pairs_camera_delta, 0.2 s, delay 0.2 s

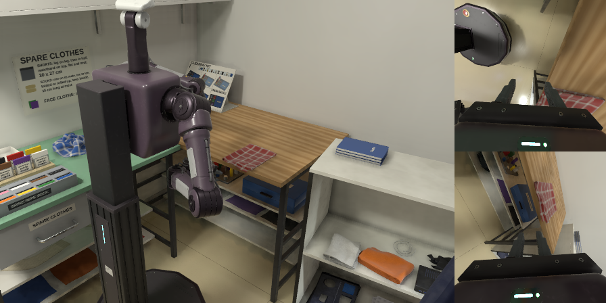R -43 107 1663, 50 12 86, 49 -85 -17, 25. L -112 -35 1829, 10 92 37, 51 -37 78, 60. Base. Camera 1661, 2 -90 -43

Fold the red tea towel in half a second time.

R: position x=+38 y=+19 z=-43 rotation rx=-6.1 ry=+10.4 rz=-7.7 | L: position x=+0 y=+0 z=+0 rotation rx=-0.1 ry=+0.0 rz=+0.0 | base forward=+0 left=+0 turn_left=+0.0
